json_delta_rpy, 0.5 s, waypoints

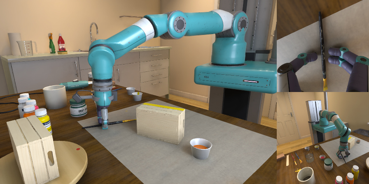R 576 -215 729, 3 -5 -100, -54 -84 3, 19, tips 0 -17 108, 10 16 109, -10 16 109. Camera 911 235 994, -72 -64 -27, -65 76 -3

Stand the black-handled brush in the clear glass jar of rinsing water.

{"arm": {"position": {"x": 0.3, "y": -0.7, "z": -2.7}, "grip": 0.04, "thumb": {"thumb_x": 0.0, "thumb_y": 6.2, "thumb_z": 0.0}, "index": {"index_x": 0.0, "index_y": -8.5, "index_z": 0.1}, "middle": {"middle_x": 0.0, "middle_y": -8.4, "middle_z": -0.2}}}
